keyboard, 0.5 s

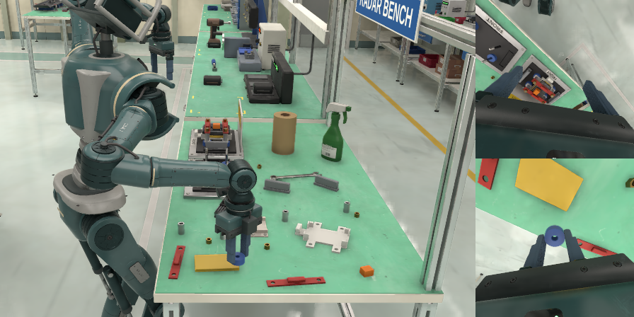R 23 694 1052, 0 100 1, 72 -1 70, 34. L -261 457 1856, 0 100 0, -56 0 83, 110. Base. Camera 1619, 1 39 92, 100 -3 0

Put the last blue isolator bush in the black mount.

R> d2 r88 w17 x34
